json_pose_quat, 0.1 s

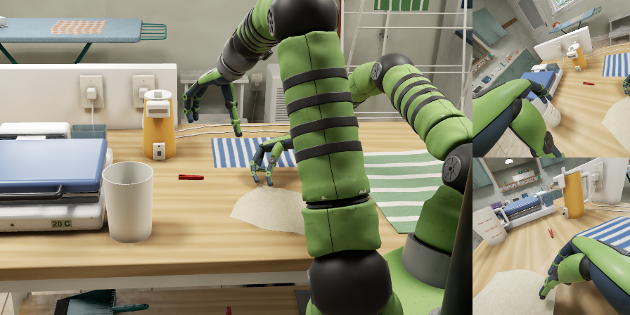R 698 -419 26, -21 68 -71, 97 23 -6, 13, tips 17 20 147, 15 64 144, 6 33 82. L 627 -116 315, 0 0 -100, -100 0 0, 118, tips 15 27 141, 23 -110 144, 6 -110 144. Camera -303 963 923, 56 -70 -44, -77 -64 3
{"right": {"position": [0.698, -0.419, 0.026], "rotation": [0.318, -0.583, -0.716, -0.215], "gripper": 0.013, "thumb": [0.017, 0.020, 0.147], "index": [0.015, 0.064, 0.144], "middle": [0.006, 0.033, 0.082]}, "left": {"position": [0.627, -0.116, 0.315], "rotation": [0.000, 0.707, -0.707, -0.002], "gripper": 0.118, "thumb": [0.015, 0.027, 0.141], "index": [0.023, -0.110, 0.144], "middle": [0.006, -0.110, 0.144]}}

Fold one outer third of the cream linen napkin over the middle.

{"right": {"position": [0.683, -0.427, 0.033], "rotation": [0.300, -0.595, -0.706, -0.238], "gripper": 0.014, "thumb": [0.015, 0.017, 0.147], "index": [0.015, 0.065, 0.144], "middle": [0.007, 0.033, 0.081]}, "left": {"position": [0.626, -0.115, 0.315], "rotation": [0.000, 0.707, -0.707, -0.001]}}
